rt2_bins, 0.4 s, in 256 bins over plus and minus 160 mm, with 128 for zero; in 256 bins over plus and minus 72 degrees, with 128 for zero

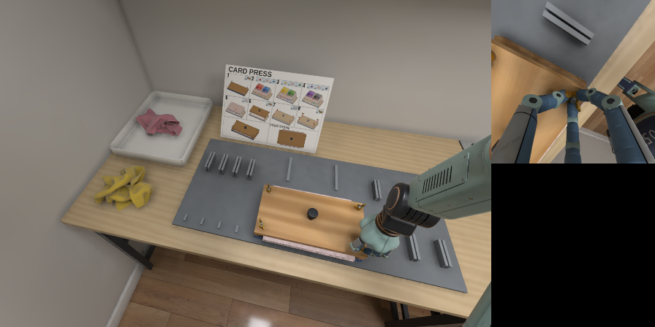R 328 -48 78, -1 0 -100, -100 0 1, 11, tips 0 -14 146, 12 7 146, -11 5 146. Base. Camera 44 228 738, 60 14 -79, 23 -97 0

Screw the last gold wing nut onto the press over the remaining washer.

0 129 128 127 128 128 127 219 128 116 131 141 136 133 116 137 133 128 128 128
